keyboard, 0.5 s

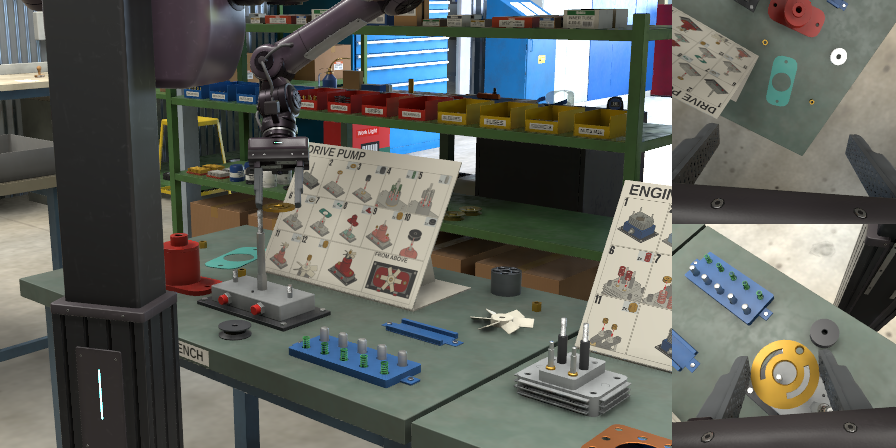R -107 355 1682, 1 77 -64, -100 1 0, 59. L -247 24 2039, 0 100 0, -95 0 31, 110. Base. Camera 574, 0 23 97, 100 1 0

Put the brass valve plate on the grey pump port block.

R> a36 r1 w31 e4 x6 L> a1
